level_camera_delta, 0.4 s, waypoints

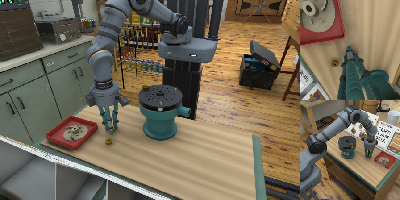R -169 488 574, 0 100 0, -18 0 98, 24. Base. Camera 1334, -1 52 85, 100 2 0

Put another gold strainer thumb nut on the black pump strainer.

R501443499500493500490 B500500500
